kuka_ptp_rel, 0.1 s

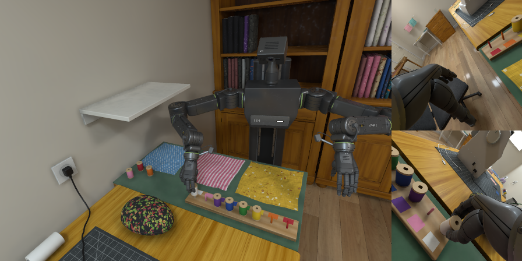R joints 82 62 -86 100 61 -59 45, 585 -296 72, 0 0 -100, 100 1 0, 23, tips 12 17 104, 20 53 105, 5 53 105, -8 36 47, -19 35 42. L joints 75 60 -69 119 57 -80 57, 522 224 124, 0 0 -100, -100 0 0, 81, tips 13 10 103, 18 -89 104, 3 -90 105, -11 -90 102, -24 -88 86. Torso joints 563. Base. Camera 1212 -49 673, -85 -29 -45, -28 96 -9

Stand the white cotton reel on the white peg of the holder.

R: PTP_REL {A1 -0.30, A2 0.03, A3 -0.08, A4 -0.03, A5 -0.26, A6 0.31, A7 0.12}
R: GRIP(8.8)
